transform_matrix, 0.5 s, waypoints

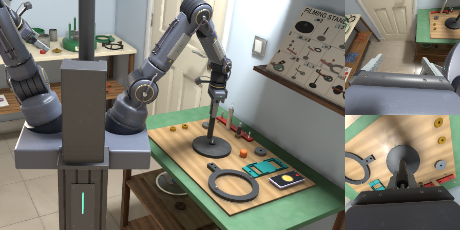R 191 -535 970, 0 0 -100, 100 1 0, 24. L 371 204 1194, 46 -61 -64, -87 -45 -20, 110. Base. Camera -1337 -54 1717, 88 -17 -44, -14 -98 10
right matrix: -0.005 1.000 -0.003 0.191 1.000 0.005 0.003 -0.535 0.003 -0.003 -1.000 0.970; gripper: 0.024
left matrix: 0.162 -0.872 0.462 0.371 -0.656 -0.445 -0.610 0.204 0.737 -0.204 -0.644 1.194; gripper: 0.110
base: 0.000 0.000 0.000

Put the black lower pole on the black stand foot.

right matrix: -0.006 1.000 -0.003 0.192 1.000 0.006 0.002 -0.542 0.002 -0.003 -1.000 0.969; gripper: 0.001
left matrix: 0.162 -0.872 0.462 0.371 -0.655 -0.445 -0.610 0.204 0.738 -0.204 -0.643 1.193
